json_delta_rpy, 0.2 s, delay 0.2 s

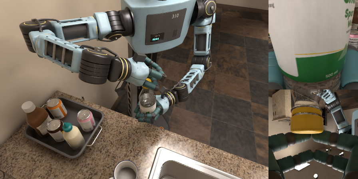R 381 -179 1272, -11 87 -48, -99 -12 1, 0, tips 19 -10 107, 19 6 105, -19 7 107, -19 -7 107. L 395 -248 1085, 17 -99 -1, -98 -17 -4, 9, tips 18 10 132, 19 -16 130, -19 -11 128, -19 10 128. Camera 696 -393 1608, -62 25 -74, 38 93 0

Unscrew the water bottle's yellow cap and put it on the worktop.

{"right": {"position": {"x": 2.4, "y": -5.9, "z": 2.2}, "rotation": {"roll": -7.2, "pitch": 1.5, "yaw": -9.2}, "grip": 0.33}, "left": {"grip": 0.00}}
